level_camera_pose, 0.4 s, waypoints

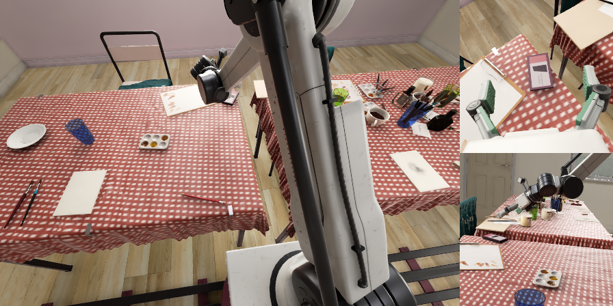R -22 528 804, 26 65 72, 94 0 -34, 126. Camera 670, 0 80 60, 100 0 0
R495632451526565572594500466126

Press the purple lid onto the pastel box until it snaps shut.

done
